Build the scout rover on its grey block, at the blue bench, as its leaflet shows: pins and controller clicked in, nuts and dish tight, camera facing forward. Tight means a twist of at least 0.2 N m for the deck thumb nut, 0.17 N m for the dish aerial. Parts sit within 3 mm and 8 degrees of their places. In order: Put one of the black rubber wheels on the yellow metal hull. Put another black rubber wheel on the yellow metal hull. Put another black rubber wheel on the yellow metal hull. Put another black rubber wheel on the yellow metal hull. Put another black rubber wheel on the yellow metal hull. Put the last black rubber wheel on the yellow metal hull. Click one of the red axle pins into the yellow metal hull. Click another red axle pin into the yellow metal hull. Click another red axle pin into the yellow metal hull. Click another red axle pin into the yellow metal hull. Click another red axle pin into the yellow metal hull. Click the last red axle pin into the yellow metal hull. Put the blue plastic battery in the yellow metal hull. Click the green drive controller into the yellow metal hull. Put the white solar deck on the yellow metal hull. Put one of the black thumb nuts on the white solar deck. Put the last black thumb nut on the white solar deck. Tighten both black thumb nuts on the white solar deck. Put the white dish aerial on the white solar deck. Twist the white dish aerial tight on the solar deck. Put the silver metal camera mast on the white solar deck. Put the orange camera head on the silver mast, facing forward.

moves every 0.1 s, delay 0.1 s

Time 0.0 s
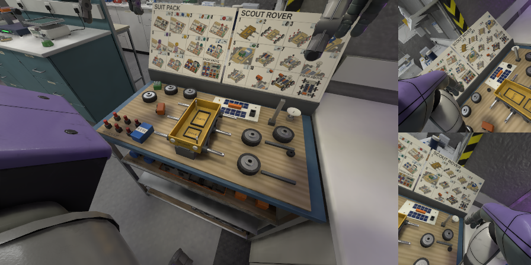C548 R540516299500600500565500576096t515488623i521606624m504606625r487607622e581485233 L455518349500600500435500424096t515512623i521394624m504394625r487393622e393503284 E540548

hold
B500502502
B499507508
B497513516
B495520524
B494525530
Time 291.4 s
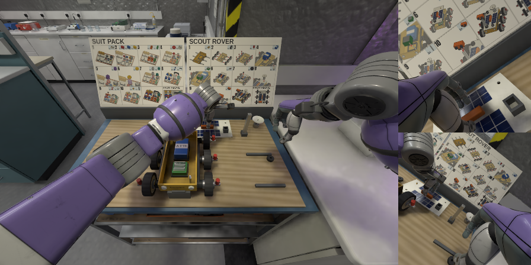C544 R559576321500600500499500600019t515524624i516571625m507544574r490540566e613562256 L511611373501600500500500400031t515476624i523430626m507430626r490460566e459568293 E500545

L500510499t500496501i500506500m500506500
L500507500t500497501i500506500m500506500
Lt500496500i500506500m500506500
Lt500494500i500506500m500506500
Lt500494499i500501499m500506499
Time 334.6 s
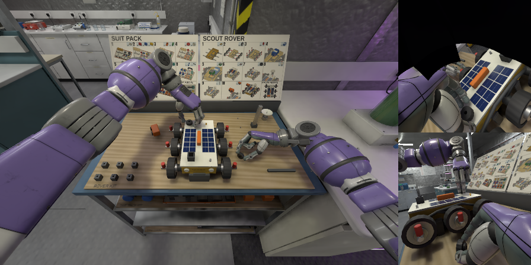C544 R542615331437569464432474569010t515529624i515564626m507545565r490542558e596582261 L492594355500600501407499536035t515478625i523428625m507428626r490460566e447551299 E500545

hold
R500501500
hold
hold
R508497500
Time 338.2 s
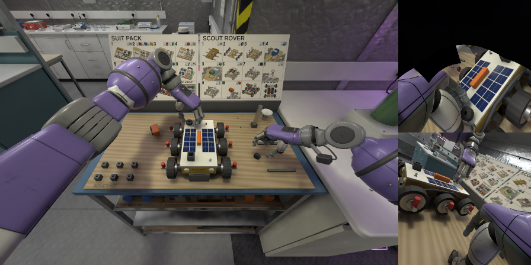C544 R558606330478597514432474568027t514518624i515576626m507543574r490540566e616568242 L492593355500600501407499536035t515478625i523428625m507428626r490460566e447551299 E500545

R497497497513504487500
R497497497513504487500
R497498497513505487500
R497498497514505487500
R497499498514505486500
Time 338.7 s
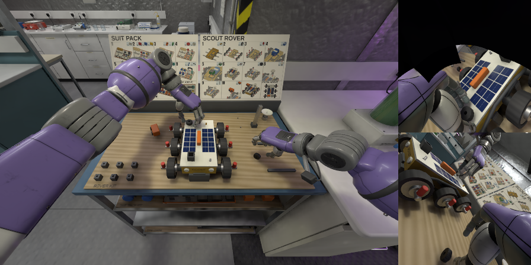C544 R557605330503592539431474568027t514518624i515576626m507543574r490540566e618567237 L492593355500600501407499536035t515478625i523428625m507428626r490460566e447551299 E500545

R497500498514505486500
R498501498513505487500
R498503498513505487500
R498505499512505488500
R498507499510504490500
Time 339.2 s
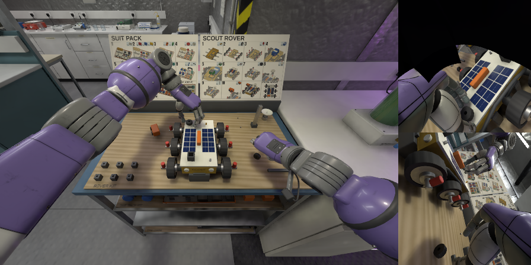C544 R557605329528577558431474568027t514518624i515576626m507543574r490540566e613578232 L492593355500600501407499536035t515478625i523428625m507428626r490460566e447551299 E500545

R498511499507502493500
R499514499504501495500
R500509499
R500504500
hold
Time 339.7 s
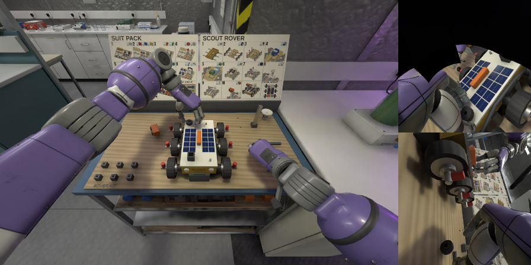C544 R557609329537568563431474568027t514518624i515576626m507543574r490540566e607586228 L492593355500600501407499536035t515478625i523428625m507428626r490460566e447551299 E500545

hold
R500508501t501503500i500495499
R499516502500500501500t501505500i500493499
R499518501
R500516500t500505500i500496500
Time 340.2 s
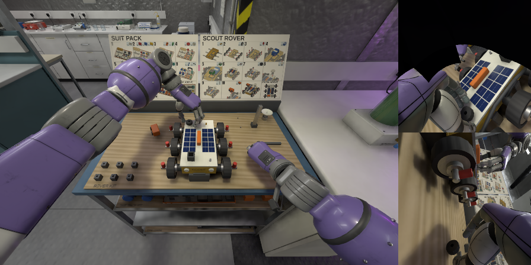C544 R557613330536569563431474568022t515521624i515571625m507543574r490540566e605588227 L492593355500600501407499536035t515478625i523428625m507428626r490460566e447551299 E500545

R500510500t500504500i500496500
Rt500504500i500496500
Rt500504500i500496500
Rt501505500i500496500
Rt501505500i500496500
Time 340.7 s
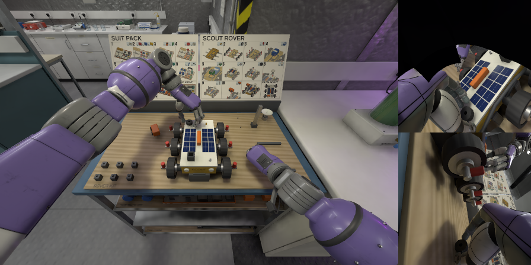C544 R557617330536569563431474568013t515526624i515566625m507543574r490540566e604589226 L492593355500600501407499536035t515478625i523428625m507428626r490460566e447551299 E500545

Rt501502500i499500500
Rt501507498i501493498m500500499r500500499
Rt501514496i502486496m500500497r500500497
Rt502519494i504480493
Rm500500497r500500497
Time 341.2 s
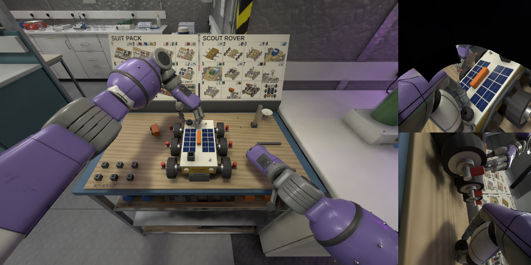C544 R557617330536569563431474568009t515529624i515564625m507543573r490540564e604589226 L492593355500600501407499536035t515478625i523428625m507428626r490460566e447551299 E500545

Rt502519494i503481493m500500497r500500497
Rt501513496i501487496m500500497
R500499500t501508498i500492498m500500497r500500497
R500494500m500500497r500501497
R500489500499500501500m500500497
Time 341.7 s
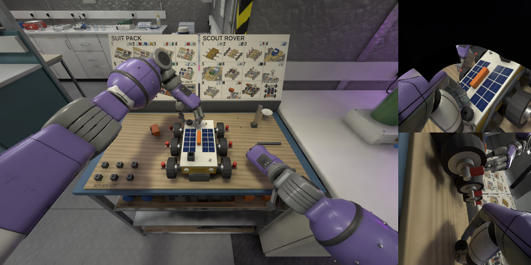C544 R557616330536569563431474568010t515529624i516564625m507543568r490540560e604589226 L492593355500600501407499536035t515478625i523428625m507428626r490460566e447551299 E500545

R500489501497500503500m500500497r500501498
R499492501494500506500
R498495501491500509500m500501498r500501498
R498496502489500511500
R498497502488500513500
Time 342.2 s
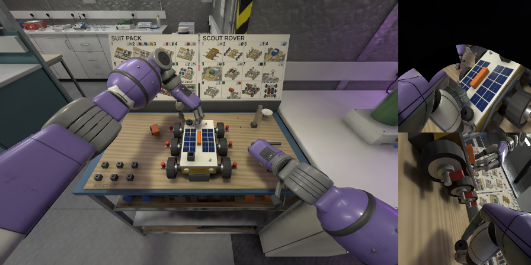C544 R556612330528578556434474570010t515529624i516564625m507544564r490542557e607585230 L492593355500600501407499536035t515478625i523428625m507428626r490460566e447551299 E500545

R499497502487500514500t500509498m500501499r500501499
R498497502486500514500
R498498503486500514500t500510497i501490497
R498498503486500514500t500509498i501491498
R498498502487500515500
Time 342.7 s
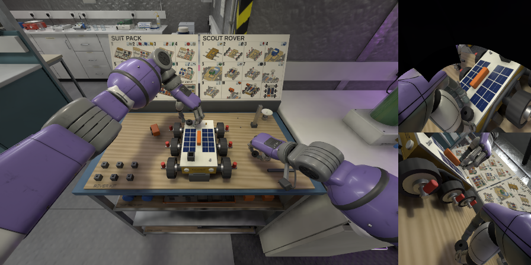C544 R554612330507594535440476577011t515529624i515564625m507545563r490543555e611578237 L492593355500600501407499536035t515478625i523428625m507428626r490460566e447551299 E500545

R498498502487500514500
R498498502486500514500t501509498
R498499503486500514500
R498499503486500515500
R498500502487500515500
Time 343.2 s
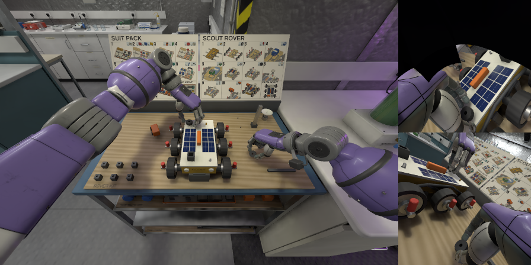C544 R552611331482598511446481582011t515529624i515564625m507545563r490543555e613575242 L492593355500600501407499536035t515478625i523428625m507428626r490460566e447551299 E500545

R498500502487500514500
R498500502486500514500
R498500502487500514500
R498501502487500514500
R498502503486500514500
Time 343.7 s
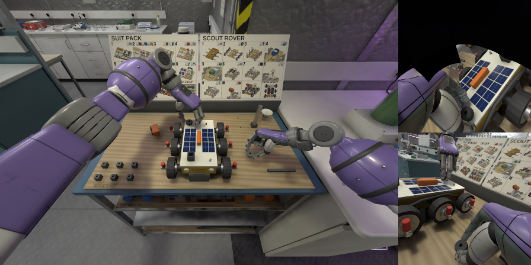C544 R550611331459591490450487586011t515529624i515564625m507545563r490543555e610576247 L492593355500600501407499536035t515478625i523428625m507428626r490460566e447551299 E500545

R498502503487500513500t501510497i502490497
R498503502488500513500t500509498i501491498
R498504501489500511500
R498505501491500509500
R499509501494500506500
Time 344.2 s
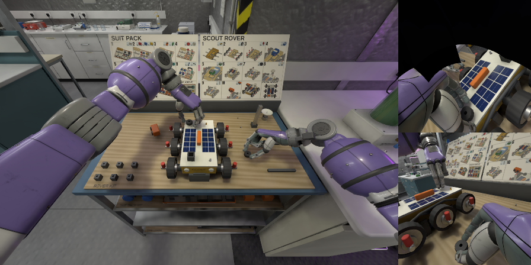C544 R548612331438572469452496588011t514529624i515564626m507545563r490543555e604580252 L492593355500600501407499536035t515478625i523428625m507428626r490460566e447551299 E500545

R499513500497500503500
R500513500
R500509500
hold
R500501500
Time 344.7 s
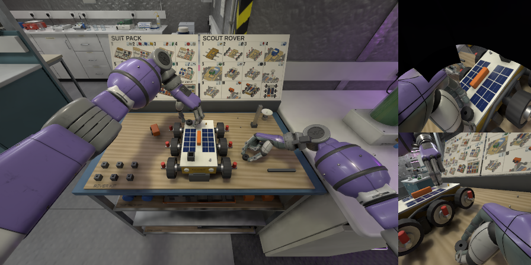C544 R548616331435568467452497588011t514529624i515564626m507545563r490543555e601583254 L492593355500600501407499536035t515478625i523428625m507428626r490460566e447551299 E500545

hold
hold
Rt501504499i501495499
Rt500499500i500499500
Ri500501500
R500498500t500499500i500502500
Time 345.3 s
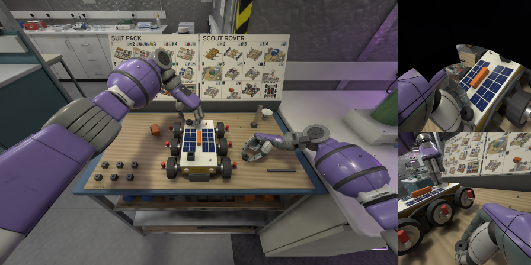C544 R548617331435568467452497588012t515528624i515564626m507545563r490543555e601583254 L492593355500600501407499536035t515478625i523428625m507428626r490460566e447551299 E500545

R500496500t500498500i500502500
R500493500t500497500i500503500
R502487499t500492500i500508500m500498503r500498504
R504481497t500492500i500509500m500499506r500499505
R510478493r500499506
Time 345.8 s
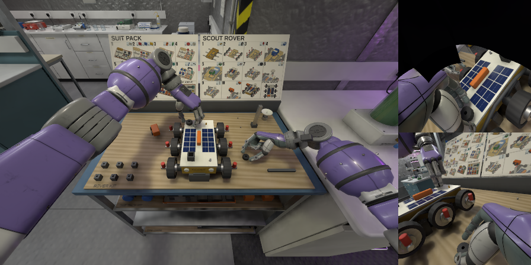C544 R548614331435569467452497588016t514525624i515568626m507545563r490543555e602582254 L492593355500600501407499536035t515478625i523428625m507428626r490460566e447551299 E500545

R516479489m499500506r500499506
R516482489t501499500m499500506r500499505
R513487492r500499504
R507493496
Rm500500501
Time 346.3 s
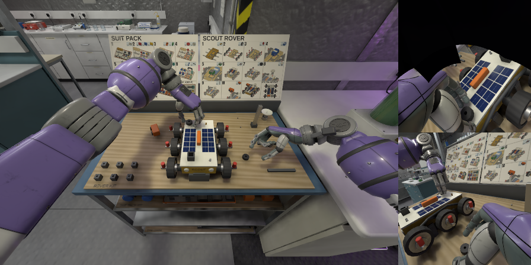C544 R554604327435569467452497588027t515518624i515576626m506544572r490541565e608577249 L492593355500600501407499536035t515478625i523428625m507428626r490460566e447551299 E500545

hold
R500500500
hold
Rt500497500i501504500m500500504
Rt500488501i502513501m499504521
Rt500477501i505523500m498525543
Rt500474498i506523498m500548544
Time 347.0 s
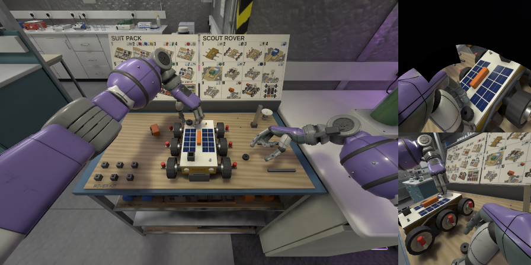C544 R555603326435568467452497588039t515511625i516585627m505544587r490540566e609577249 L492593355500600501407499536035t515478625i523428625m507428626r490460566e447551299 E500545

Rt500481497i506515497m501557528
Ri504508498m502536509
Rm501520501
Rt500499500
hold
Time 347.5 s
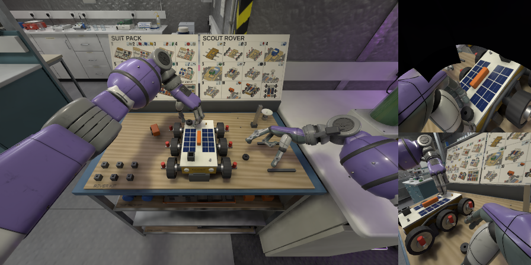C544 R555603326435568467452497588096t515488623i524606624m506604626r490540566e609577249 L492593355500600501407499536035t515478625i523428625m507428626r490460566e447551299 E500545

hold
R499501500502499498500t500510502i500495502m500495500
R497501501504498495500t500512501i500490501m500489499
R495502502505497491500t500511501i500489501m500488500
R494503502507496489500t500511500i500489500m500488500
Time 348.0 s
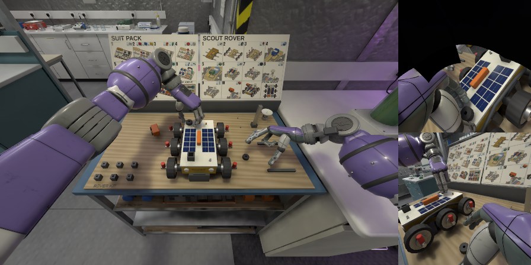C544 R554603327439573468450497587086t515498625i523598626m506598625r490540566e609576249 L492593355500600501407499536035t515478625i523428625m507428626r490460566e447551299 E500545

R492504502509495487500t500512500i500490500m500487501
R492504502509495486500t500512500i500489500m500488500e502493504
R491505502510495485500t500511500i500490500m500488500e502493505
R491505502510495485500t500509500i500490500m500495500
R491506502510494485500t500503500i500496500m500495500
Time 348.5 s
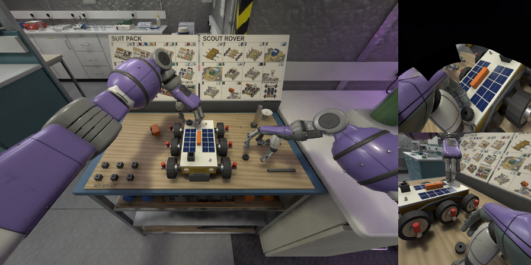C544 R551607328463590477442497581052t515514625i523582626m506580626r490540566e609574251 L492594355500600501407499536035t515478625i523428625m507428626r490460566e447551299 E500545

R491505502510494485500t500502500i500495500m500496500
R491506502510495486500t500502499m500497499
R491505502510495486500t501516497i500491498m500492498r500500498
R492505502509495487500t500502500i500498500m500498500r499500500
R493504501507496489500t500498501i500501500m500501501r500500501
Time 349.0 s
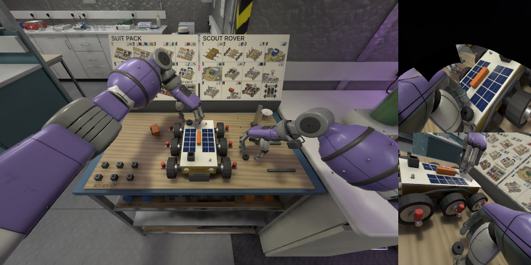C544 R548610330490599492433500575033t515524623i523572625m506573624r490540565e608573254 L492594355500600501407499536035t515478625i523428625m507428626r490460566e447551299 E500545

R495503501506497492500r500500501
R497502501504498494500
R498502500502499497500
hold
hold
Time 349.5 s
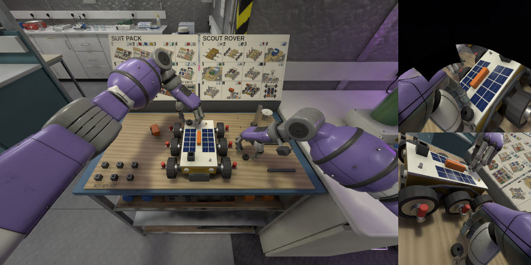C544 R546611331501600499431502572042t515519625i523575625m506575626r490540566e607574256 L492594355500600501407499536035t515478625i523428625m507428626r490460566e447551299 E500545

hold
R501505500t500507500i500495500m500494500
R502511500500499499500
R501513500t500507500i500495500m500494500
R500511500t500506500i500495500m500494500
R500507500t500505500i500495500m500494500
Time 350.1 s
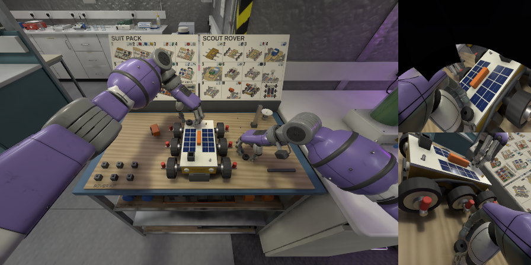C544 R546616330502600499430502571029t515526625i523570625m506569626r490540566e606575255 L492594355500600501407499536035t515478625i523428625m507428626r490460566e447551299 E500545

Rt500505500i500495500m500494500
Rt500505500i500495500m500494500
Rt500500499i500495500m500499499
Ri500495500
Rt500507498i500499499m500496498
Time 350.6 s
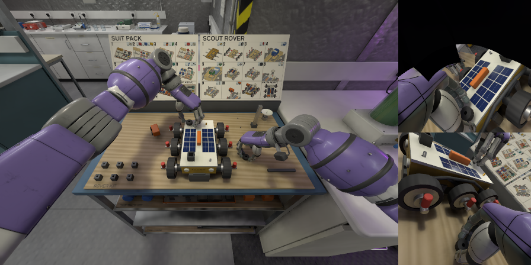C544 R547617330502600499430502571020t515528625i524563626m506564626r490540566e606576255 L492594355500600501407499536035t515478625i523428625m507428626r490460566e447551299 E500545

Rt501513498i500498499m500494499r500500498
Rt501513498m500494499r500500497
Rt501512497i499496499m500493498r500500497
Rt501512497i499495499m500492497r500500497
Rr500500497
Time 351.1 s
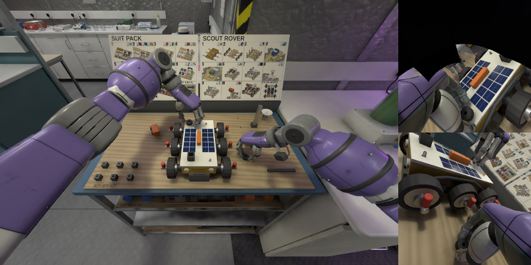C544 R547617330502600499430502571018t515531625i524564626m506564626r490540563e606576255 L492594355500600501407499536035t515478625i523428625m507428626r490460566e447551299 E500545

hold
R500499500t501512496i499494498r500500497
R500495500t501513496
R500489500m499491497r500501497
R499482500
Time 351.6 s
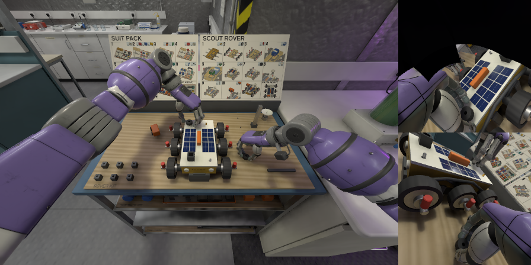C544 R547615330502600499430502571018t516531625i524563625m507564626r490540559e606575255 L492594355500600501407499536035t515478625i523428625m507428626r490460566e447551299 E500545

R499476500500499500500
R499469500500498500500r500501499
R498463499500496501500
R491459495500494501500
R482460491500491500500t500513496r500501499
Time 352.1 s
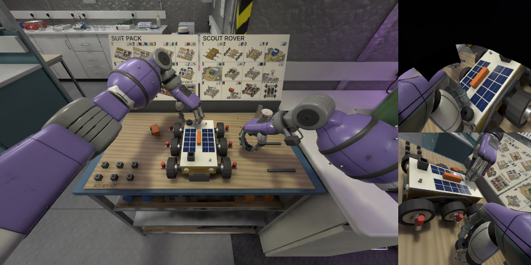C544 R546600330502600500427501568017t516531625i524563625m506563626r490542557e607571258 L492594355500600501407499536035t515478625i523428625m507428626r490460566e447551299 E500545

R470470486500488500500
R461480482500486501500t500514496m500492496
R456489479501485501500t501515496i499494498
R455493478501485501500m500491496
R456495479501485501500
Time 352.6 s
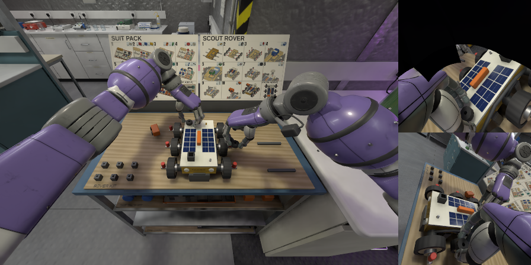C544 R527588321501600501413500550017t515531625i524563625m506563625r490543556e602569267 L492594355500600501407499536035t515478625i523428625m507428626r490460566e447551299 E500545

R458497480500484501500t501516495
R469499485500486501500
R479503490500489501500
R490509495500493501500
R497513498
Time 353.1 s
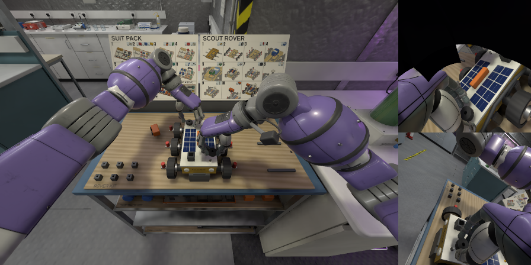C544 R510587313499600502404499527017t515531625i524563625m506563625r490543556e592572275 L492594355500600501407499536035t515478625i523428625m507428626r490460566e447551299 E500545

R500510500
hold
hold
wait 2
R500501500501500500500
R500503501
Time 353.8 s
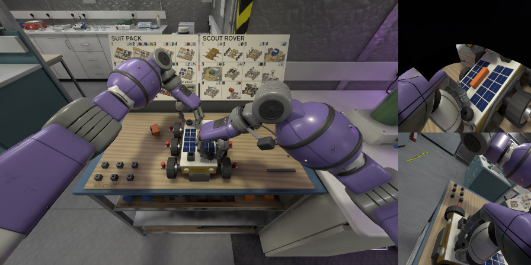C544 R510591313499600502404498526017t515531625i524563625m506563625r490543556e592574274 L492594355500600501407499536035t515478625i523428625m507428626r490460566e447551299 E500545

R500504500
R500504500
R500504500
R500505500
R500505500
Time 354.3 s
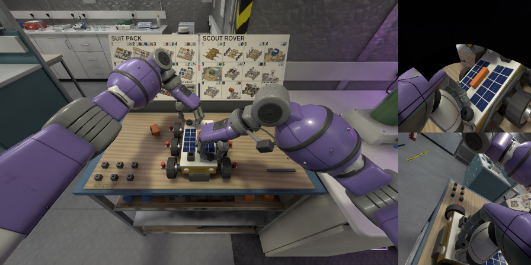C544 R510592313499600503403498526017t515531625i524563625m506563625r490543556e592575273 L492594355500600501407499536035t515478625i523428625m507428626r490460566e447551299 E500545

R500499500
hold
hold
hold
Rt500515496i498493498m500490496
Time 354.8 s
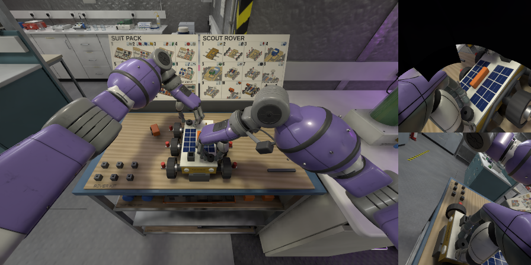C544 R510593313499600502403498526017t516531624i524563625m506563626r490543556e592575273 L492594355500600501407499536035t515478625i523428625m507428626r490460566e447551299 E500545

hold
R500499500
R500496500
R500494500
hold
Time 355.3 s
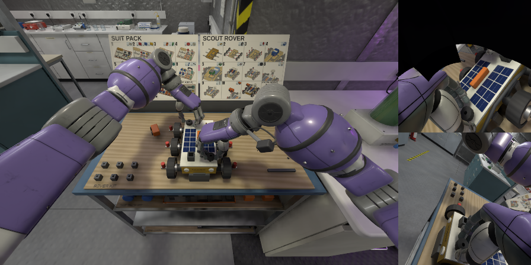C544 R510592313499600503403498526017t515530625i524563625m506562625r490543556e592574273 L492594355500600501407499536035t515478625i523428625m507428626r490460566e447551299 E500545

hold
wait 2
R500501500
R500503501
R500504501500500501500
R500504500
